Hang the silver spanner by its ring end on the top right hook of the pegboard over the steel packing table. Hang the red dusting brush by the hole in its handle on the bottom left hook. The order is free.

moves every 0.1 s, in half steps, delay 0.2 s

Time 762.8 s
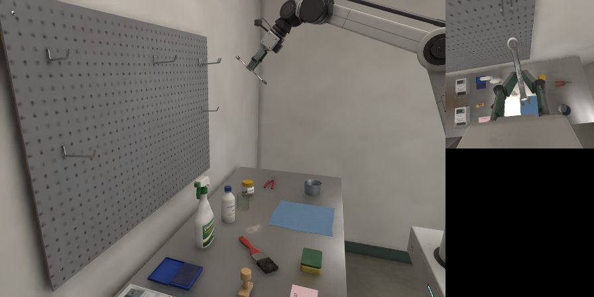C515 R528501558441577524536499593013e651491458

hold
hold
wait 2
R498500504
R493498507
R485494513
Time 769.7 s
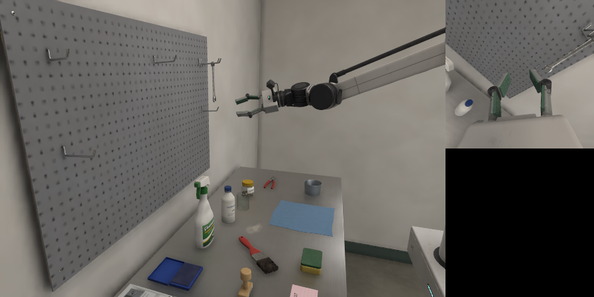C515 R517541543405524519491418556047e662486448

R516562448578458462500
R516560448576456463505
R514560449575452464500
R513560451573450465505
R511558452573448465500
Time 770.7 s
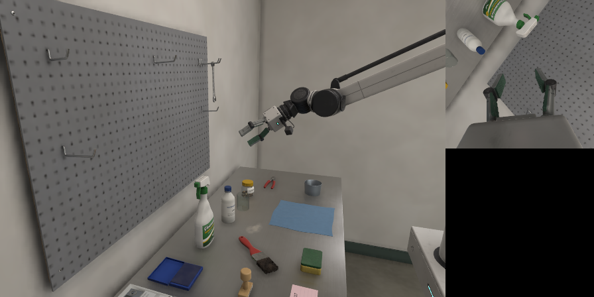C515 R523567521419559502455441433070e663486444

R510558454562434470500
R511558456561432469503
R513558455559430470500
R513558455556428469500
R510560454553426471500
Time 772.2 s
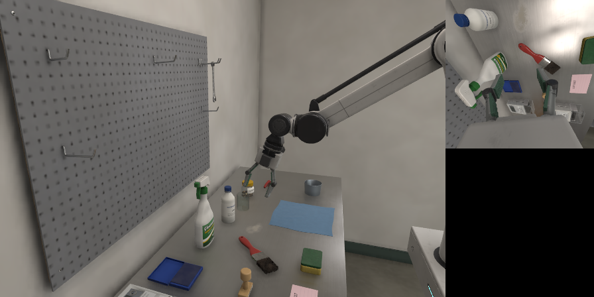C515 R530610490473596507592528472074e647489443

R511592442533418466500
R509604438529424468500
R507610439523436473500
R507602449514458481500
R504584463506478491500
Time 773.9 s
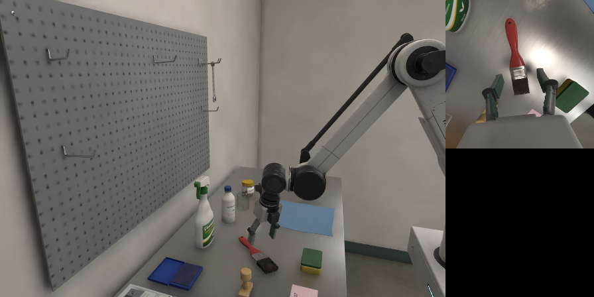C515 R533644473490597522591500542074e623500442

R488560508498498501495
R493558504
R497552502
R500542500
R500532500
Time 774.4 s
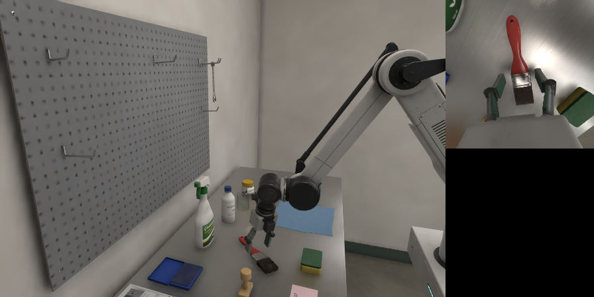C515 R530654475490597521590501543066e614506444

R500522500
R500512500
hold
hold
R500500500500500500460
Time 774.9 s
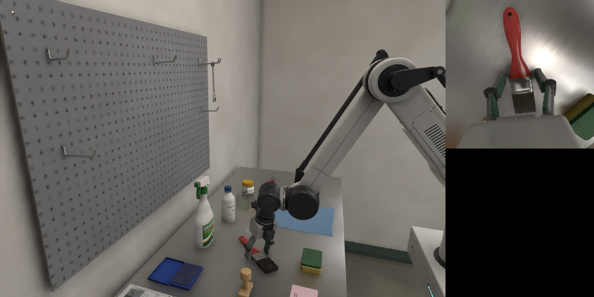C515 R530661475489597521590501543066e609510445

R500500500500500500460
R500500500500500500460
R500500500500500500460
R500500500500500500490
R500500500500500500490
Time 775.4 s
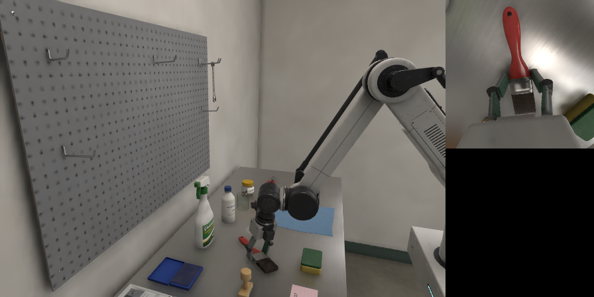C515 R530661475489597521590501543051e609510445

R500500500500500500490
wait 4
R500488500
R500470500
R503438498
R507410496
R512382492
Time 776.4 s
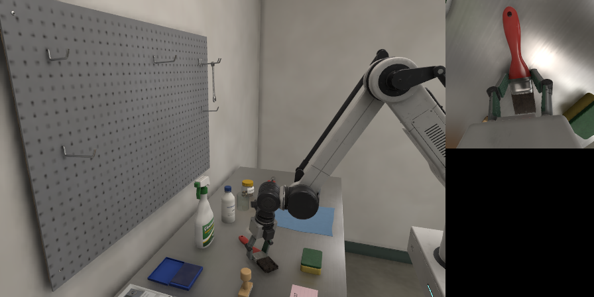C515 R530659475490597521590500543050e610509445

R517364486503496501500
R522356478505492504500
R525356466507486507500
R522358454508482509500
R518360444509478510500
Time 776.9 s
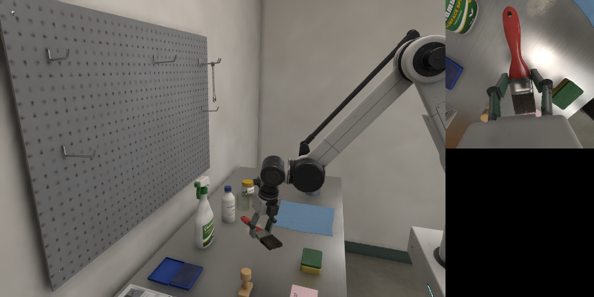C515 R532635473489597522590500544050e629496440

R510364436512474511500
R501368430513472513500
R489370423513470513500
R480372420512468514500
R467376416512466514500
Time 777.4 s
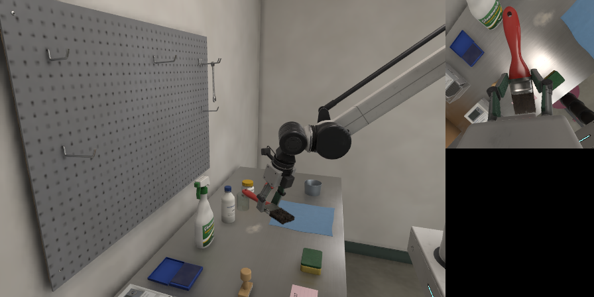C515 R536605461478594526581502558050e657486432

R460378416513466515500
R447382415513466515500
R439386416514466517500
R425392418513468515500
R415398420511468517500
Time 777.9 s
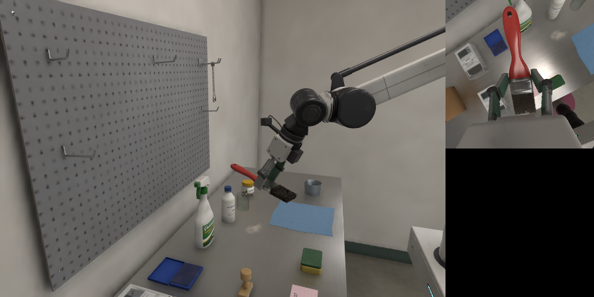C515 R529578443463589528565503576050e672484429

R404406422511472517500
R395414426510474515500
R384424431510476515500
R375436437509480513500
R374452450508484512500
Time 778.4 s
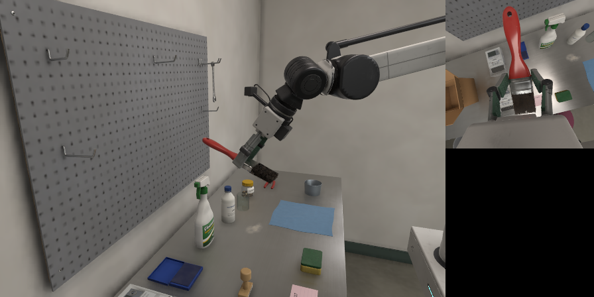C515 R511556426448582525546502589050e668484428

R380466458507488510500
R398480470
R423488479502496506500
R450496490
R471498496501498502500
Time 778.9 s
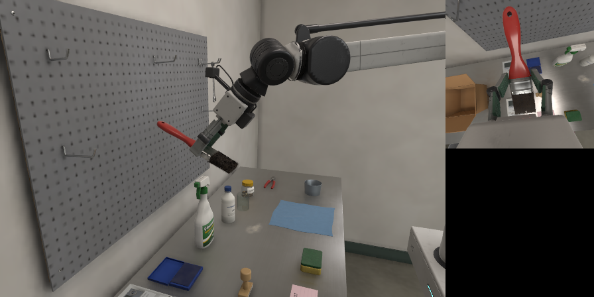C515 R486546415440577523536500593050e649488424

R484500498
hold
hold
hold
R498500494
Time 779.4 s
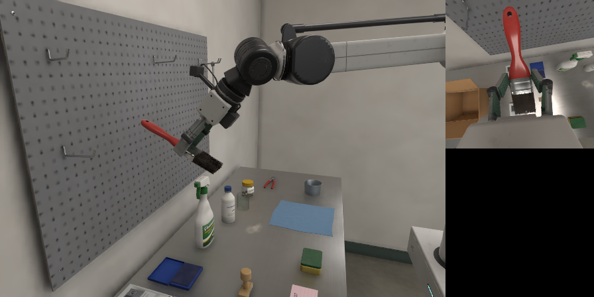C515 R479545414439576523535499594050e642490423

R494500484
R488500467
R482500452500498500500
R476502436
R474506429498500501500
R470508426
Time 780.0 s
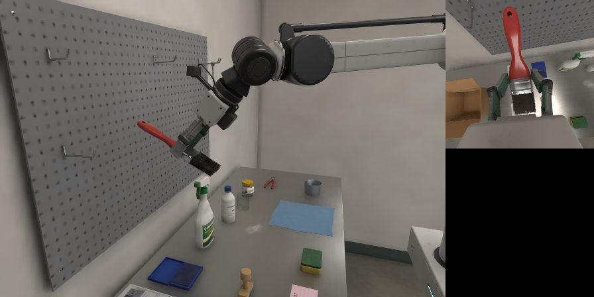C515 R477545410439576523535499594050e640491421

R467512433
R469514446
R474516462
R481514479
R487510492
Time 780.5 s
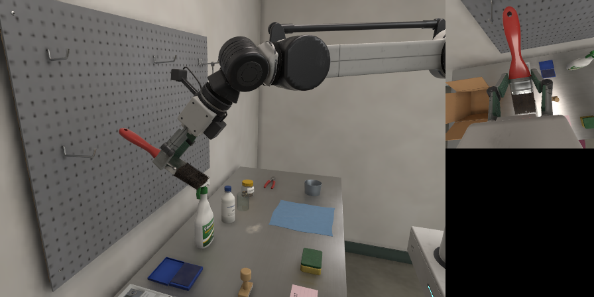C515 R471547395439576523535500594050e632495416

hold
hold
hold
R499500498
R495500496
R489500491
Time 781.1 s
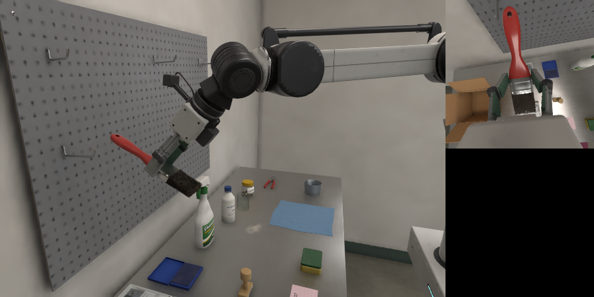C515 R468550392439576523535500594050e629497414

R484498487
R479498483
R478500481
R479502483501500502500
R480502485
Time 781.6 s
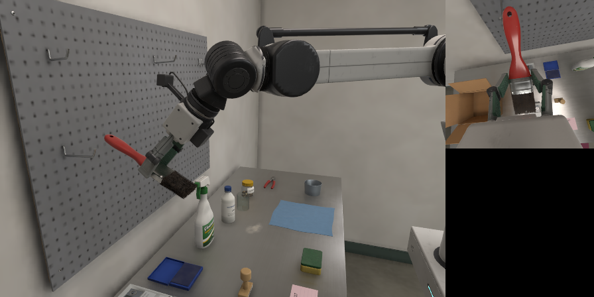C515 R465549390439576523535500594050e626499413

R484500487
R485502488
R487504492
R487508495
R489510498
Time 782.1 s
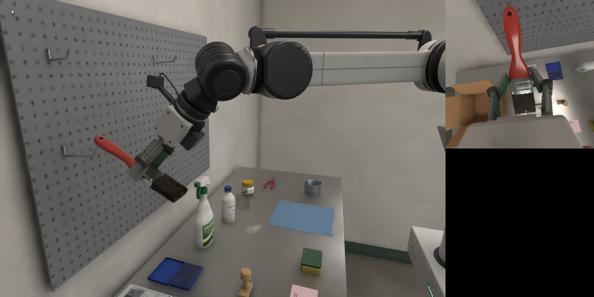C515 R461550387438575523535500594050e622502411

R491512501
R494514502
R494514502
R494514502
R494514502
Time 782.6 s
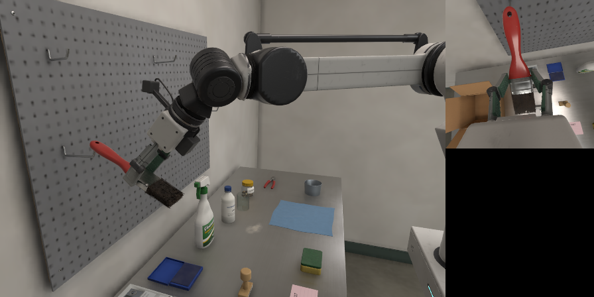C515 R459552386438575523535500594050e620503411

R492516503
R492518503501500502500
R489524505504500509500
R484532506509500520500
R480540506511500531500
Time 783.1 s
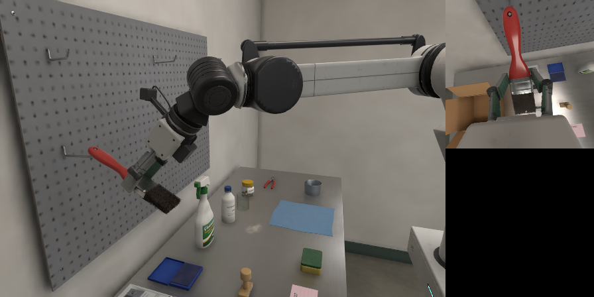C515 R457556387438575523535500594050e618504410

R477544508516500538500
R472542512515500540500
R470540513516500542500
R467536512515500540500
R466534513515500540500
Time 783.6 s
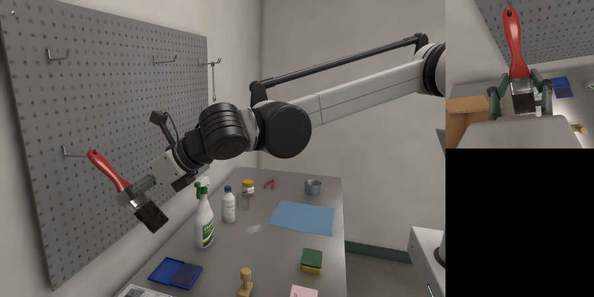C515 R452564389422555529535500594050e620503410

R463532513515500540500
R461530514515500540500
R460526515515500540500
R458524516515500540500
R456520517515500540500
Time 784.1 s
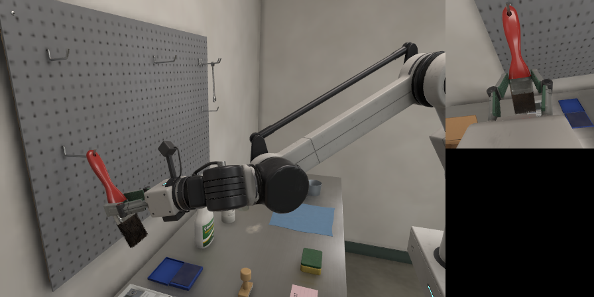C515 R444571392409524534535500594050e613509408

R453518517515500540500
R453514517515498536500
R455510516512498533500
R460508515510500525500
R463506513507500517500
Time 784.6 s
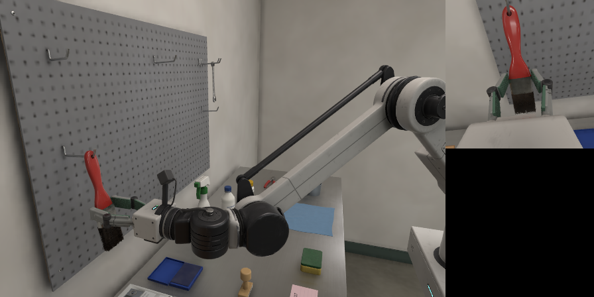C515 R435575396406493535535500594050e600521406

R469504511505500511500
R475504510503500508500
R481504508
R486504505501500502500
hold
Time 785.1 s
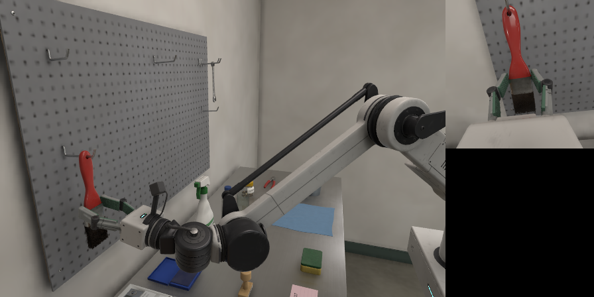C515 R428576398408480534535500594050e592531406

R496502501500500500500
hold
hold
hold
R500500500500500500500
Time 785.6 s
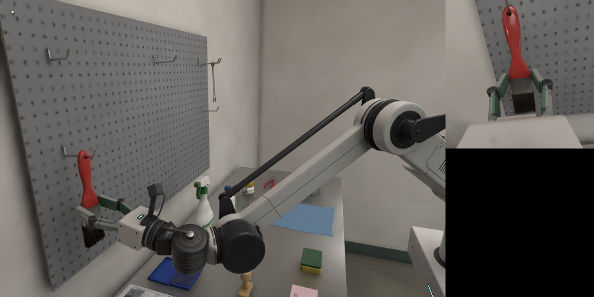C515 R426576399408479534535500594050e591533406

hold
hold
hold
R500500500500500500523
hold
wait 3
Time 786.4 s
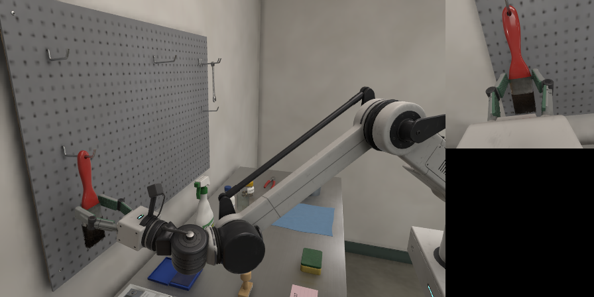C515 R426576399408478534535500594060e591533406

R503502498499500498500
R509504496499500496500
R523504492498500494500
R535504488498500494500
R550506481497500495500
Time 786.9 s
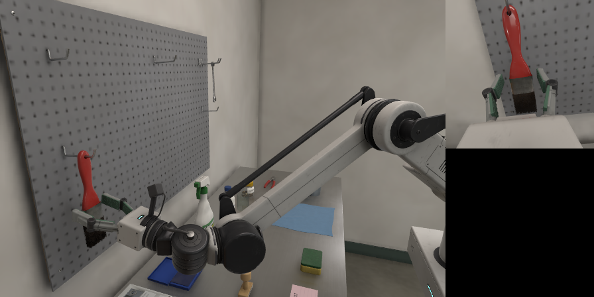C515 R427576398408479534535500594074e591532406

R561508476497500492500
R569508473497500492500
R573506475496500491500
R565506475497500492500
R556506479497500492500
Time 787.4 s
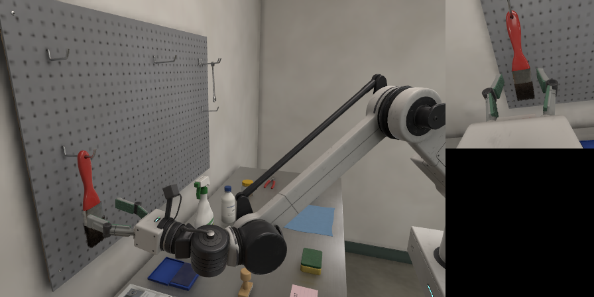C515 R437578394407484534534500594074e597525404

R540506485
R527504489498500497500
R514502493
R508500497
hold
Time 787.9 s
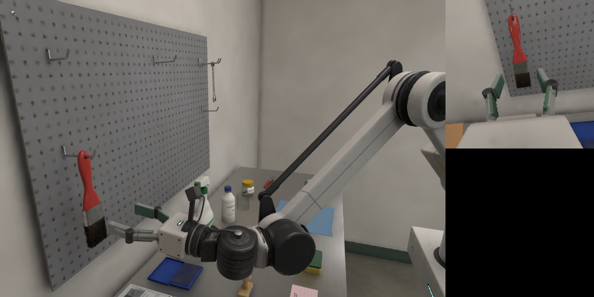C515 R449579390407489534534500594073e604518403

hold
hold
hold
hold
hold
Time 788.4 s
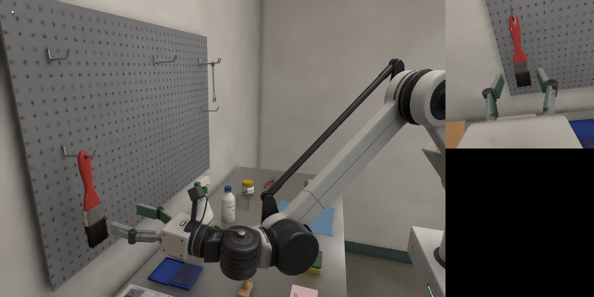C515 R450579390407490534534500594073e605517403

hold
hold
hold
hold
hold
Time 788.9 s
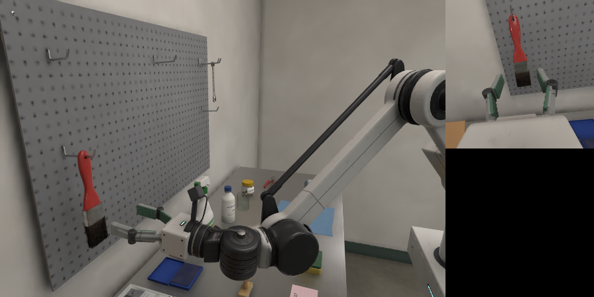C515 R450579390407490534534500594073e605517403

done
